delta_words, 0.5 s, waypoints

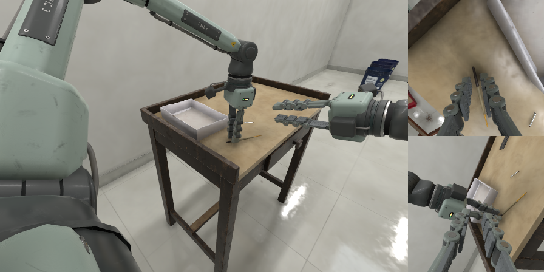R 196 204 411, -63 29 72, 34 94 -7, 22. L 94 320 485, 0 100 0, -32 0 95, 16. Camera 347, 0 55 83, 100 0 0

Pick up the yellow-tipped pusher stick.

R right 0 L down 10
